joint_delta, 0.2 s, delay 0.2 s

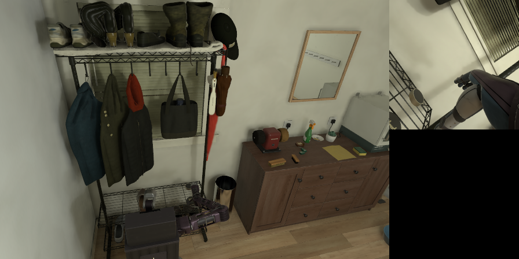R joints 8 98 -28 124 -14 -39 95, 499 -383 155, 65 -25 -72, 75 13 64, 81, tips 13 -10 103, 18 89 104, 3 90 105, -11 90 102, -24 88 86. Torso joints 208. Camera -880 10 1561, 84 -23 -50, -24 -97 4

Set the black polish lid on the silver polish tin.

R512474446510525433623500t500500500
